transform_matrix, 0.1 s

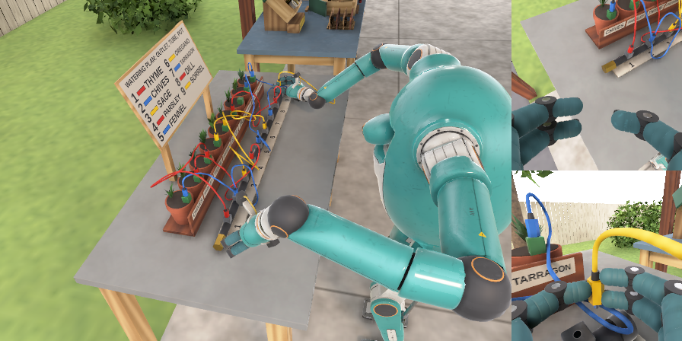R 580 -595 79, 81 -58 -1, -58 -81 1, 7, tips 0 -13 129, 12 11 132, -12 11 131. L 430 421 252, 54 -37 -76, -57 -82 0, 26, tips 0 22 130, 12 -21 131, -12 -21 131. Base. Camera 198 961 933, 25 -72 -65, -96 -26 -8
right matrix: 0.008 -0.584 0.812 0.580 0.001 -0.812 -0.584 -0.595 1.000 0.005 -0.006 0.079; gripper: 0.007; thumb: 0.000 -0.013 0.129; index: 0.012 0.011 0.132; middle: -0.012 0.011 0.131
left matrix: 0.625 -0.568 0.536 0.430 -0.434 -0.823 -0.366 0.421 0.649 -0.004 -0.761 0.252; gripper: 0.026; thumb: 0.000 0.022 0.130; index: 0.012 -0.021 0.131; middle: -0.012 -0.021 0.131
base: 0.000 0.000 0.000

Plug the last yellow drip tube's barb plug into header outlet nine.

right matrix: 0.007 -0.585 0.811 0.573 0.002 -0.811 -0.585 -0.579 1.000 0.006 -0.004 0.082; gripper: 0.000; thumb: 0.000 0.004 0.117; index: 0.012 -0.006 0.121; middle: -0.012 -0.005 0.121
left thumb: 0.000 0.023 0.129
